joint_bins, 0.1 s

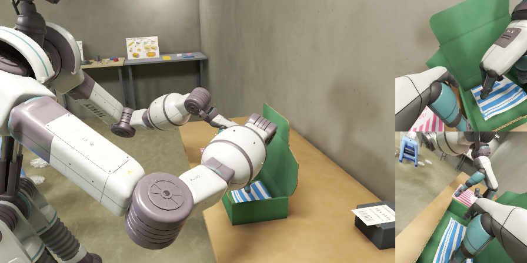R joints 70 34 -63 92 85 -65 -42, 677 -15 96, 0 2 -100, 5 100 2, 78, tips 21 -9 153, 22 124 154, 8 54 93. L joints 44 34 -35 115 25 -80 48, 679 119 121, 2 -17 -98, -100 -1 -2, 78, tips 21 9 153, 21 -125 154, 9 -54 93. Torso joints 521. Base. Camera 396 -1004 666, 12 93 -36, 99 -15 -5

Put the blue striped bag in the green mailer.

127 127 128 124 130 128 123 167 128 128 128 128 128 128 128 128 128 127 128 128 127 127 129 128 167 128 128 128 128 128 128 128 128 128 128 128 128 128
